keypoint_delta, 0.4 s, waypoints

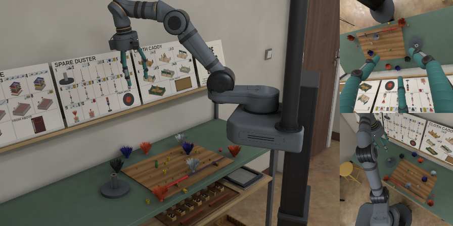R -168 350 1391, 11 99 8, -30 11 -95, 89. Base. Camera 888, -1 35 94, 100 4 0

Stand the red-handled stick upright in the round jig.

R527634544485502457538493562 B500500500
